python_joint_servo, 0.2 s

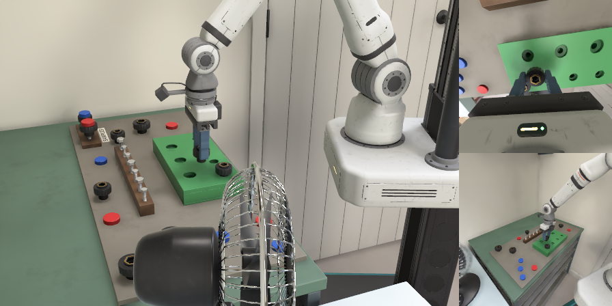R joints -20 24 115 0 40 1, 499 164 105, 1 1 -100, 32 -95 -1, 39. Torso joints 463. Camera 423 1285 658, 1 -89 -45, -100 -1 1
arm.servo_j([-0.356, 0.416, 2.015, 0.008, 0.696, 0.020])
arm.gripper.move(0.039)
torso.move(0.463)

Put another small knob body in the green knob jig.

arm.servo_j([-0.303, 0.382, 2.106, 0.001, 0.652, -0.071])
arm.gripper.move(0.027)
